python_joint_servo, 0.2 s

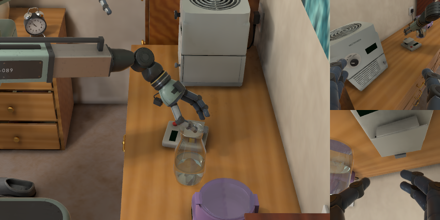R joints -19 79 142 -46 -50 -22, 739 -74 925, 68 -35 -64, 45 89 0, 52, tips 0 -35 145, 12 35 147, -12 35 147. L joints 51 91 14 65 -88 -15, 503 373 1093, 73 -54 -41, -67 -69 -27, 126, tips 0 75 145, 12 -74 147, -12 -74 147. Torso joints 679. Camera 604 -1325 1956, 2 78 -62, 100 -1 2
right.servo_j([-0.333, 1.381, 0.142, -0.805, -0.871, -0.390])
right.gripper.move(0.052)
right.move_thumb(0.000, -0.035, 0.145)
right.move_index(0.012, 0.035, 0.147)
right.move_middle(-0.012, 0.035, 0.147)
left.servo_j([0.882, 1.586, 0.014, 1.142, -1.535, -0.265])
left.gripper.move(0.126)
left.move_thumb(0.000, 0.075, 0.145)
left.move_index(0.012, -0.074, 0.147)
left.move_middle(-0.012, -0.074, 0.147)
torso.move(0.679)

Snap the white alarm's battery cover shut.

right.servo_j([-0.371, 1.444, 0.117, -0.787, -0.944, -0.413])
right.move_index(0.012, 0.034, 0.147)
right.move_middle(-0.012, 0.034, 0.147)
